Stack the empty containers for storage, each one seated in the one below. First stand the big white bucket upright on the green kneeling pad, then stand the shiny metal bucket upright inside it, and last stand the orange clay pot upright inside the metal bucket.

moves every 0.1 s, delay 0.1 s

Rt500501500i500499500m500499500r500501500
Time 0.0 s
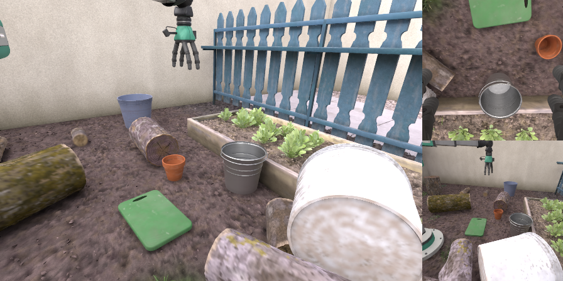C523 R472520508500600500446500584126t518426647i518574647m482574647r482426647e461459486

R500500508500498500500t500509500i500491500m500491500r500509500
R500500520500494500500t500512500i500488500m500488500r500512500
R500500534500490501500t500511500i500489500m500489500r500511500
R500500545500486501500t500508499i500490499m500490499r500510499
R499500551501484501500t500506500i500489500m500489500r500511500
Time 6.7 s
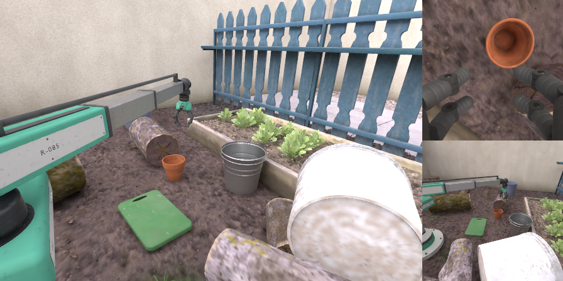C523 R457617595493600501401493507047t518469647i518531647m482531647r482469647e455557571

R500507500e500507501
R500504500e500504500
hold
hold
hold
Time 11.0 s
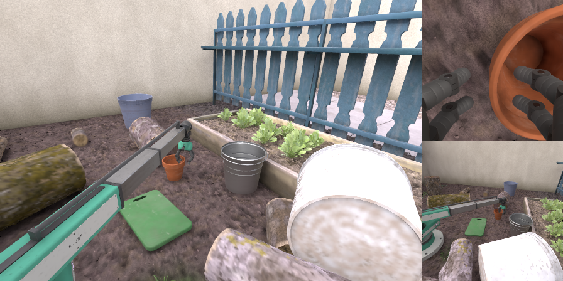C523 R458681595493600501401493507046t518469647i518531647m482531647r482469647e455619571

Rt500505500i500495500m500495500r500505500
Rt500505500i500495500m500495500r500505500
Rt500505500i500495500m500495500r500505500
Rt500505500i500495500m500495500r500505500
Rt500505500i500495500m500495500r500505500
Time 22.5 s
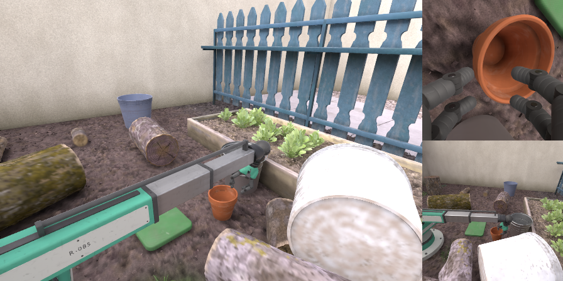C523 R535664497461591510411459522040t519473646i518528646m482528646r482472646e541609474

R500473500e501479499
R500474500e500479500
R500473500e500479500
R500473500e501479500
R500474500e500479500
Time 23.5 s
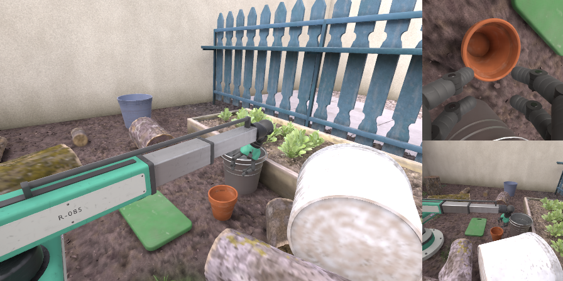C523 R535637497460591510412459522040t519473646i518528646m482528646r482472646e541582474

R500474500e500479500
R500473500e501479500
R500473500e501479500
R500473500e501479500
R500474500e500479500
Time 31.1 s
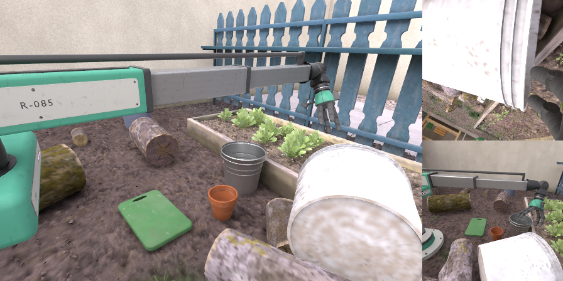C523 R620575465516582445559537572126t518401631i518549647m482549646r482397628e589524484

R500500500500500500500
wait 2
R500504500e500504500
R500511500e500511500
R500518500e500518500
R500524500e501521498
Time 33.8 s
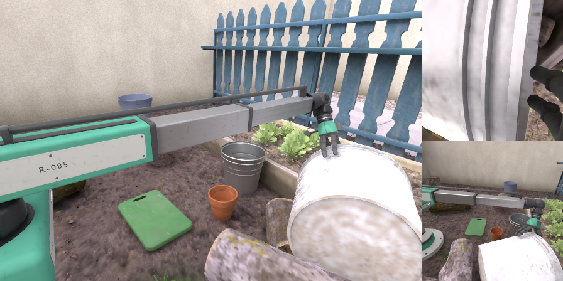C523 R626604457517582445559536572126t518401631i518549647m482549646r482397628e595554476

R500500500
hold
Ri500491500m500490500
Ri500486501m500486501
Ri500484499m500484499
Ri500484498m500484498
Ri500485497m500485497
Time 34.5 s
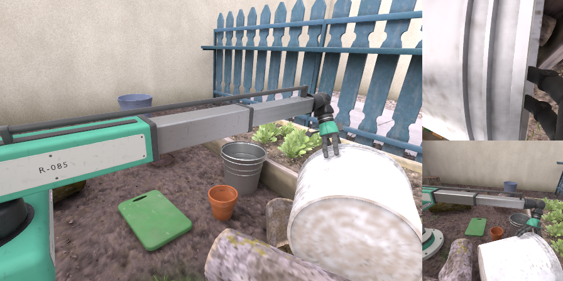C523 R626604457517582445559536572118t518401631i518535647m482535646r482397628e595554476

Ri500485497m500485497
Ri500486497m500486497
Ri500487497m500488497
Ri500488497m500488497
Ri500489497m500489497
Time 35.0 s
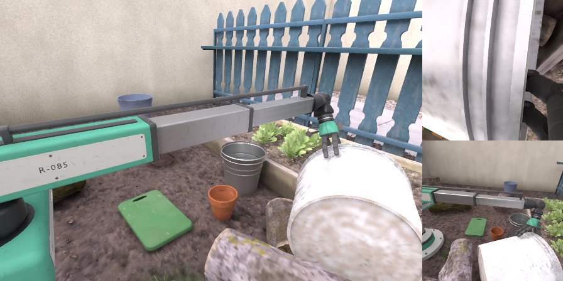C523 R626604457517582445559536572097t518401631i518514642m482514642r482397628e595554476

Ri500489497m500490497
Ri500490497m500490497
Ri500490497m500490497
Ri500492497m500491497
R497500497499500501500
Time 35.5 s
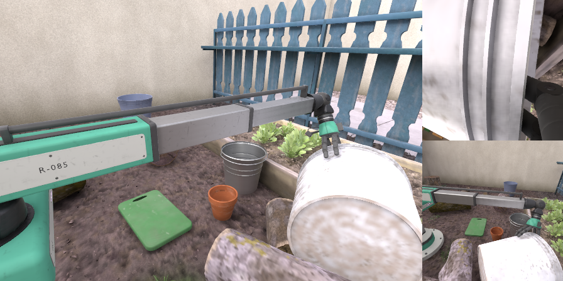C523 R626604457517582445559536572081t518401631i518499638m482499638r482397628e595554476

R493500493499501503500
R490500490499502506500
R488499488498502507500i500498499m500498499
R487497486497502505500i500497498
R486495487495503503500i500496498m500497499
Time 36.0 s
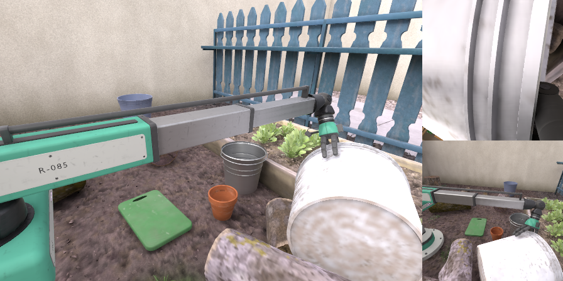C523 R621604452508581442558543569078t518401631i518495636m482495636r482397628e595554473

R487492488494503499500
R489491490493502496500
R489489491492503496500i500500501m500501500
R489489491492504496500
R488489491493504496500i500502501m500502501
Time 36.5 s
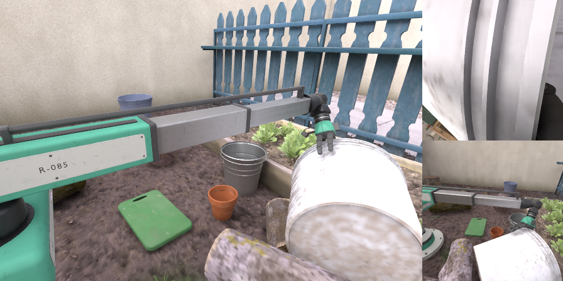C523 R615598446508573432563549560075t518401631i518492635m482493636r482397628e589554474

R487489491493504496500m500502501
R487490491493504495500i500502500m500502501
R487490491494504495500
R488491492495504495500
R490493494496503495500m500499499
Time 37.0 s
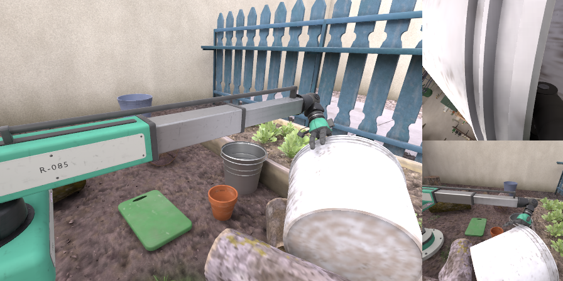C523 R608592441508563423572550549077t518401631i518494636m482496637r482397628e582554474

R493495496497502496500m500497498
R495497497498502497500m500495498
R497499498m500495498
Rm500496499
R500500500m500498500
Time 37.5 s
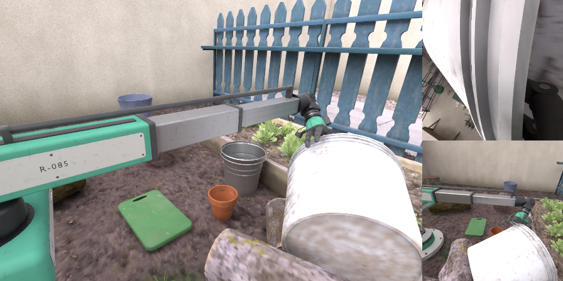C523 R605590439509559420576548544078t518401631i518495636m482492635r482397628e579554473

Rm500501501
Rt500515511i500514511m500519512r500528517
Rt500531516i500513511r500534518
hold
Rt500518506i500500502r500515505
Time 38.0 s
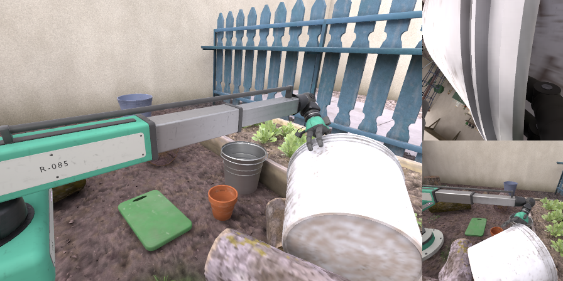C523 R605590439509559420576548544068t518422644i518506645m482507645r482423644e579554473

Rt500509501r500509501
Rt500509500i500497500r500507501
Rt500513500r500506500
Rt500514500r500506500
Rt500513500r500505500
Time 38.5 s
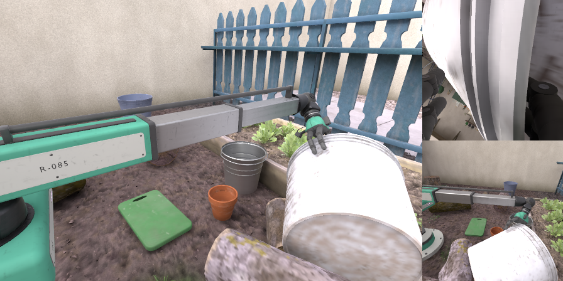C523 R605590439509559420576548544043t518445647i518504646m482510647r482438647e579554473

Rt500510500r500505500
Rt500507500r500505500
Rt500501500r500505500
Rr500505500
Rr500506500
Rr500506500
Rr500506500
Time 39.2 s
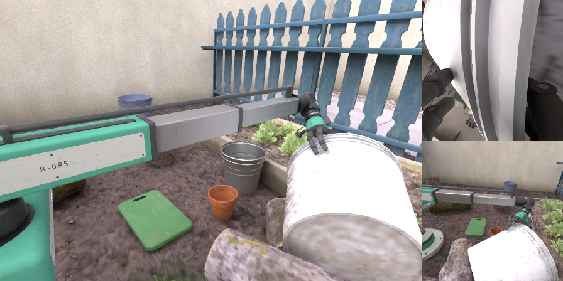C523 R605590439509559420576548544037t518451646i518504646m482510647r482448646e579554473

Rr500506500
Rr500506500
Rr500505500
Rr500505500
Rr500505500
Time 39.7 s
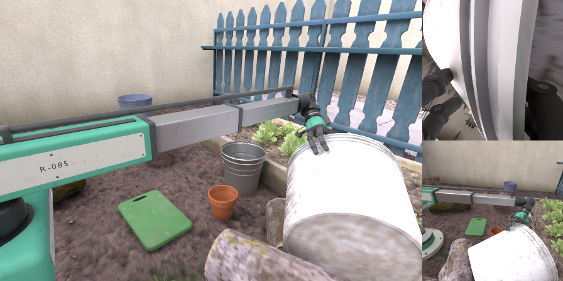C523 R605590439509559420576548544037t518451646i518504646m482510647r482457646e579554473

Rr500505500
Rr500505500
Rr500505500
Rt500502500m500498499r500501500
Rt500514500i500485493m500484493r500516498
Rt500526497i500472482m500471483r500532492
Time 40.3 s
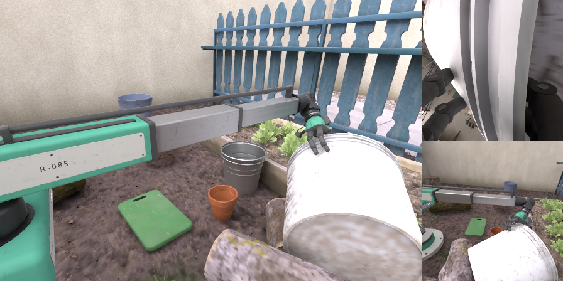C523 R605590439509559420576548544036t518452646i518504646m482510646r482461646e579554473

Rt500533494i500466474m500466477r500542486
Rt500531493i500478482m500478486r500541485
Ri500490492m500492498
Ri500489492m500493498
Ri500488490r500537485
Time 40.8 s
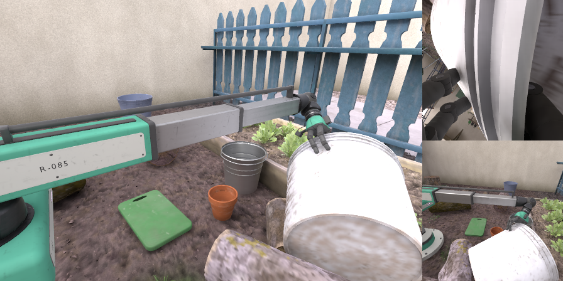C523 R604588438506557418576551541007t518461646i518483635m482493638r482469646e581554474

Ri500487488m500491495
R502506499
R503503495502497496500i500486487m500491495
R503499491499496496500i500485487m500492496
R504494486497495496500
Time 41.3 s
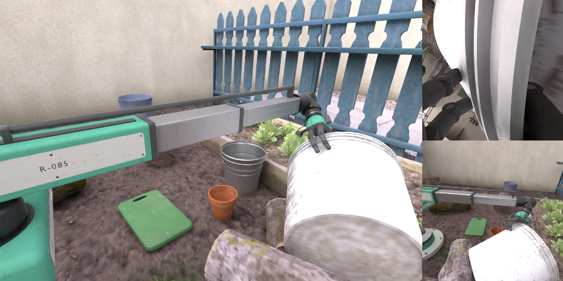C523 R605587437506555416576552539006t518462646i518484636m482494640r482472645e581554474

R504490482495495495500i500485486m500490494r500530487
R503488481493495495500t500522495i500484485m500486492r500526489
R502486482492496496500m500482489r500522491
R501484484491497497500i500482483m500479486r500518492
R500482486491497497500
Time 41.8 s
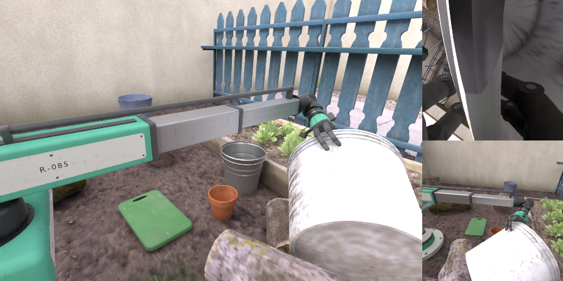C523 R607579428514542410576554536002t518466645i518485636m482500644r482483643e578554468

R500482488491498497500m500476483r500514494
R499482490492499497500i500484486r500513495
R499482490492500498500i500480482m500472481
R499483495494500498500i500479480m500474482r500514494
R499487499496500498500i500478479
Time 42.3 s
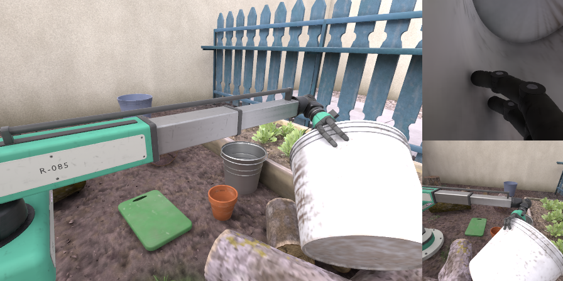C523 R608573422517531406576556532000t518471645i518486637m482501645r482485642e576553465

Ri500479480r500513494
R500494500497500499500
R500493500496500498500m500473481r500512495
R500493500495500497500t500515495
hold
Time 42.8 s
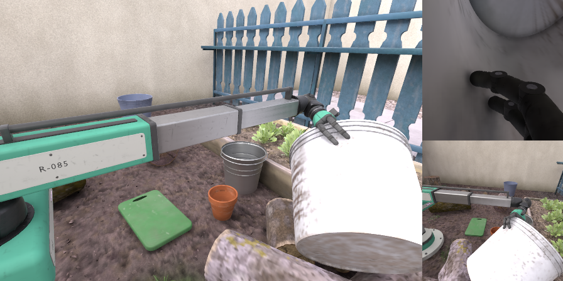C523 R607572422518529406577556532000t518470645i518485636m482502645r482485643e576554465

R500492500496500498500
hold
R500491500i500479479e500496501
R499487500496500498500e500493501
R499483500e500489502
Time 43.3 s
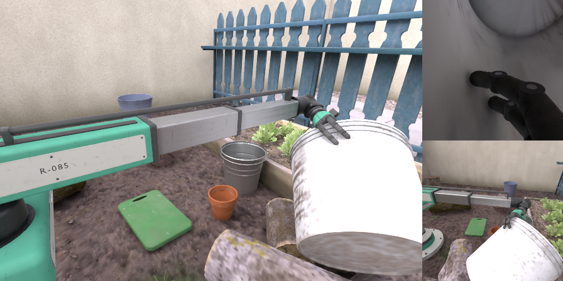C523 R608571422518528406577555531000t518470645i518485636m482502645r482485643e576553465

R499480501e500485502
R500477501496500499500e500483502
R500473500i500478478r500511496e500482502
R500470500e500480501
R499468500e500478502
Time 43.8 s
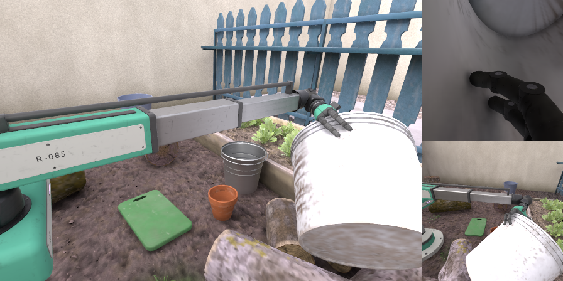C523 R608563422518527405577556531000t518470645i518485636m482502645r482485643e576544465

R499468500e499478502
R499469500e500479501
R500470500e500479501
R500469500i500478477e500479502
R500470500e500479501
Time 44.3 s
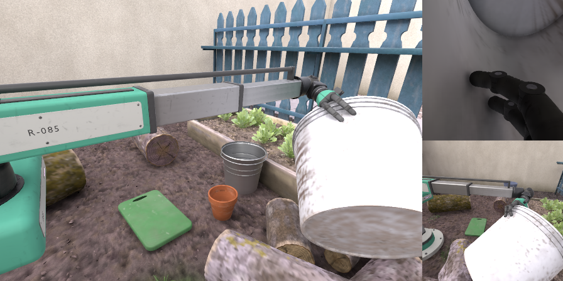C523 R608550422518527405577556530000t518470645i518485636m482502645r482485643e576532465

R499470500e500479501
R499469500e500479502
R500468500i500477476r500510497e500479502
R500468500e500479502
R499469500e500479502
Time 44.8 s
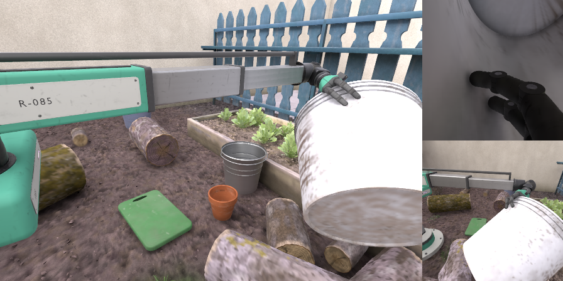C523 R608538422518527405577556530000t518470645i518485636m482502645r482485643e576519465

R499471500e499479501
R500470500e500479502
R500469500i500477475r500510496e500479502
R499468500e500479502
R499469500e499479502
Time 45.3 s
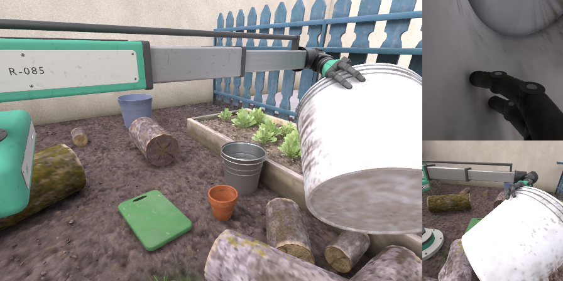C523 R608526422518527405577556530000t518470645i518485636m482502645r482485643e576510465

R499469500e500479502
R500469500i500476474r500509496e500479502
R500469500e500479502
R500470500e500479502
R499470500e500479501
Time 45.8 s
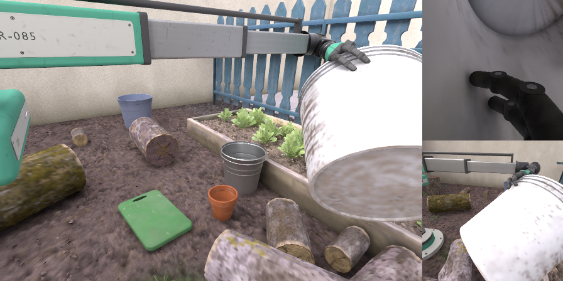C523 R608513422518527405577556530000t518470645i518485636m482502645r482485643e576495465

R499469500e499479502
R499469500e500479502
R499469500i500476473r500509497e500479502
R499469500e500479502
R500469500e500479502
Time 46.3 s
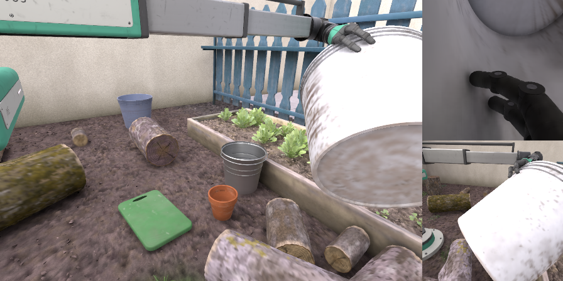C523 R608500422518527405577556530000t518470645i518485636m482502645r482485643e576482465

R500469500e500479502
R499469500e500479502
R499471500e499479501
R499474500i500475471m500473480r500508497e500479501
R500478500e501481500
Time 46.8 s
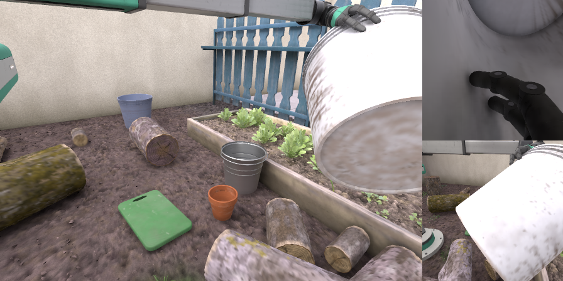C523 R608488422518527405577556531000t518470645i518485636m482502645r482485643e576470465

R500481500e501484500
R499485500e500488500
R499489500e499492501
Re500496500
hold
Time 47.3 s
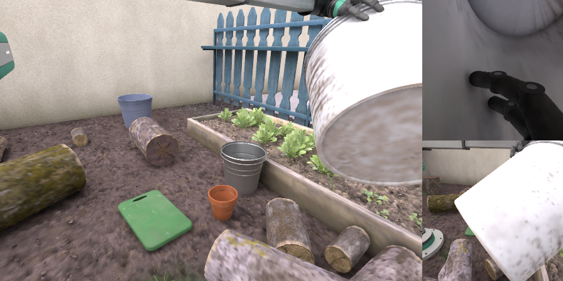C523 R608484422518528406577556531000t518470645i518485635m482502645r482485643e576466465

hold
R498493501
R494497502498499501500e494495500
R490501503501497504500e489494499
R485506504503496506500e484494498
R482510506504495508500i500475470m500474481r500508498e481496498
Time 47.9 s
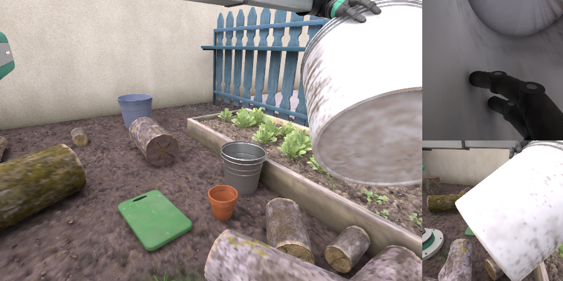C523 R605486422519532407573558535000t518470645i518485635m482501645r482484643e571466465

R480512508505495509500e479496498
R479513508505494509500e479496498
R479513508505494510500e479497497
R479513508505494510500e480497497
R478513509506494509500e480497497
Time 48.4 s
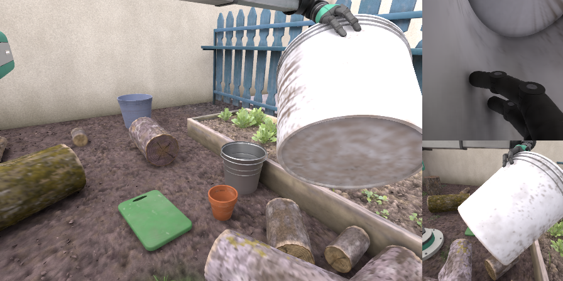C523 R594496426521549415557565551000t518470645i518485635m482501645r482484644e560466463

R477513510506494509500e479497496
R477513510506494509500e480497496
R477513511506494509500m500475483e481498496
R476513511507493510500e481498495
R475514511507493510500e481497494
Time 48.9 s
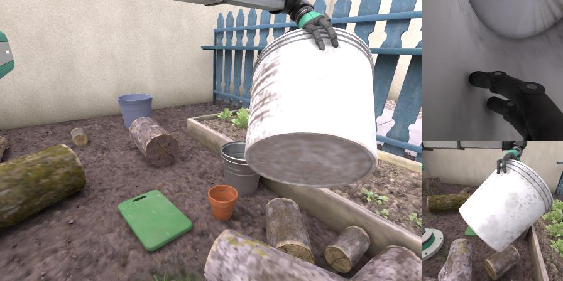C523 R582505431521563426538565566000t518470645i518485635m482500644r482484644e547466461

R475514511507493510500e482498494
R475514512507493510500m500478485e483498493
R474512513508493510500r500511497e483498493
R473512513508493510500m500481486r500512496
R473512513508493510500i500475469m500484489r500514495
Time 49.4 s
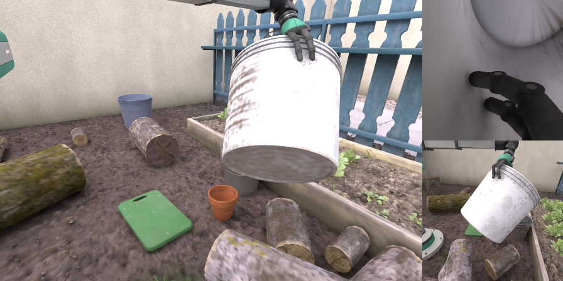C523 R567513437519577439517559579000t518470645i518485635m482496642r482480645e535466459

R473512513509493510500m500488492r500518494
R472511512510493510500t500514496i500474470m500490495
R471511513509493510500m500491495r500520493
R471510514509493509500i500472468
R471509513509492509500i500471467
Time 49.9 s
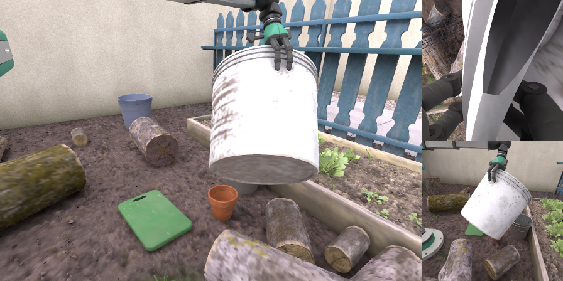C523 R552520444513588454496547588000t518472644i518488638m482495642r482479645e524466456

R471508512510492509500i500472467m500489493
R471507513510493509500i500472468
R470506514510493509500
R469505514510492509500i500471467
R469504513510492509500m500489493r499521493
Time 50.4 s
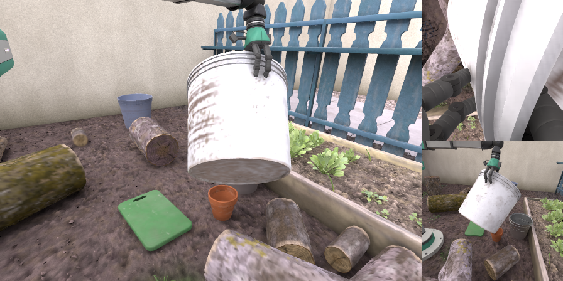C523 R535524452505596472477529593002t518473644i518490640m482496642r482478645e512465451

R469504512510493509500m499490494
R469503512510493509500
R468501513510492509500i500470466
R468500513511492509500
R468499512511493509500m500489493
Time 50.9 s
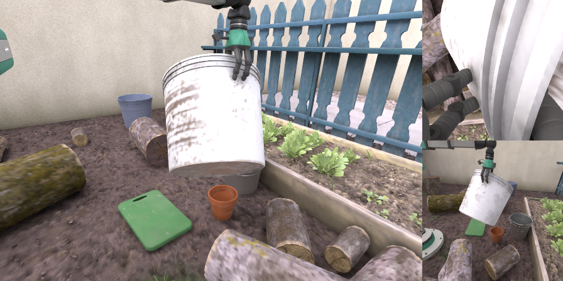C523 R517526459496599489461508592002t518473644i518491641m482496643r482478645e501465447

R468498511511493509500
R468496511511493509500r499522492
R467495511512493509500e487503483
R467495511513493509500e487504483
R467493510513493509500e487504483
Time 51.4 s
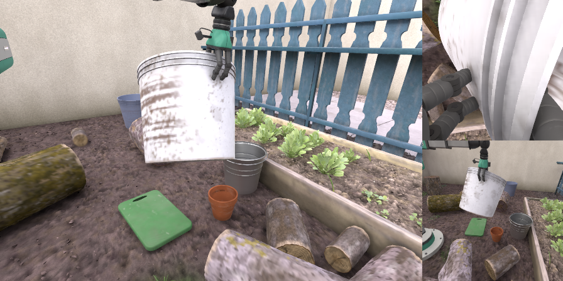C523 R498525465484598507449486585002t518472644i518490640m482496643r482477645e490465442

R467491509512494509500e487504483
R467489509513494509500r499524492e487504483
R467488509513493509500r499524492e488504482
R467486508514494509500e488504482
R467485507514494509500e488505481
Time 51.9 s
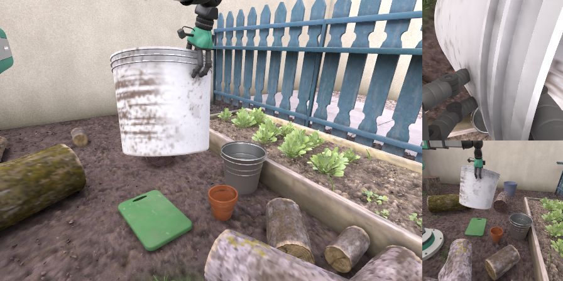C523 R481522470474594522441466574003t518471645i518490639m482496642r482475645e481464437

R470485505513495509500i500471467r499525492e491505482
R475485504511496508500e494505484
R482486503509497508500i500471465r499526491e498505486
R488487502508498507500e502505488
R494490501e504505490
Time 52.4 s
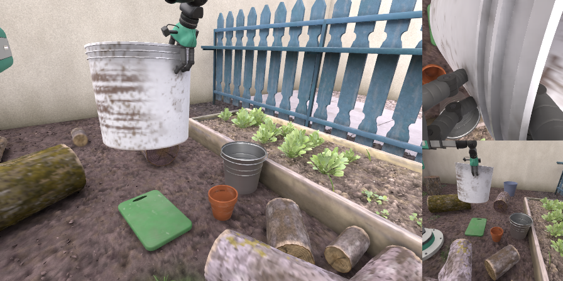C523 R465517473464586536438449560004t518468645i518488638m482496642r482474646e471464431

Re507505492
Re509506493
R500493499504500507500e509506493
R499493499506500509500i500473468m500490495r499528491e509506493
R500493499506500509500
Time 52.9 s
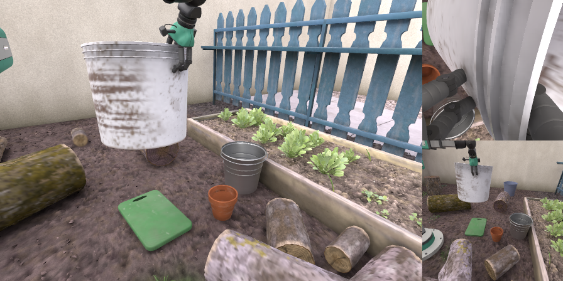C523 R464517473462584538439446558005t518466645i518487638m482495642r482473646e472465430

R500492499505500508500
R500492499504500507500i500473467r499529490
R500492500504500507500
hold
R500492499
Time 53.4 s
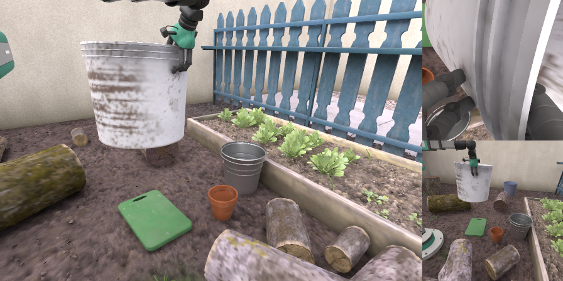C523 R464517473459582540441443557005t518466645i518487638m482495642r482472646e473466429

R500494499
R500497499504500507500
R500500499
R500503499
R500506500
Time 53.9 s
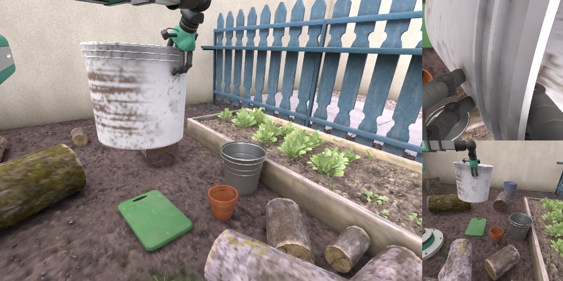C523 R464519473458581541441442556005t518466645i518487638m482495642r482472646e473470429

R500509500e499512501
R500512499m499491495r499530489e500515499
R500516499e501519498
R500519499e502522498
R500521499e501522499
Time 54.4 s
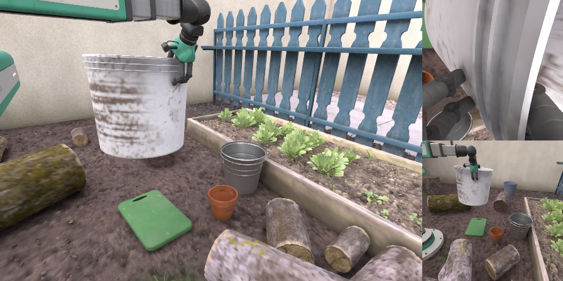C523 R464530473459582540441443557005t518466645i518487638m482495642r482472646e473481430

R501523499e501521499
R501522499e502521498
R501520499e503521497
R500520499e503521497
R500520499e503521497
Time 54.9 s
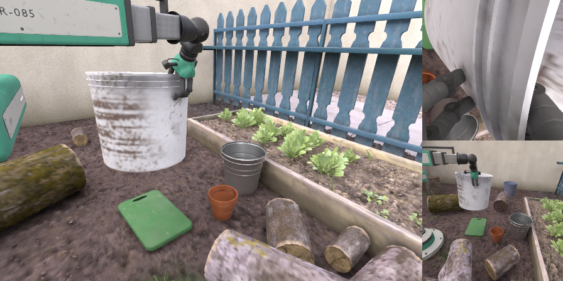C523 R464544473461583539440445558005t518466645i518487638m482495642r482472646e472493430

R500520499e503521497
R501520499e503521497
R501520499e503521497
R500521499e503521497
R500521499e502521497
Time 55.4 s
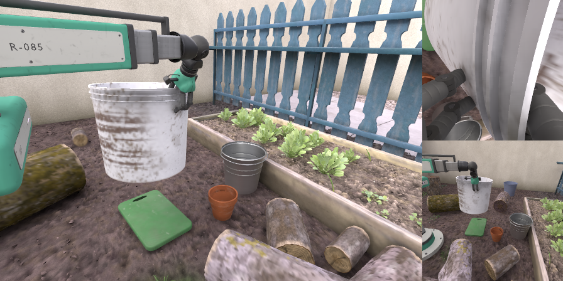C523 R464556473460583539440445558005t518466645i518487638m482495642r482472646e472506430

R500521499e503521497
R501520499e503521496
R501520499r499530489e503521496
R500520499r499530489e503521497
R500521499r499530489e502521497
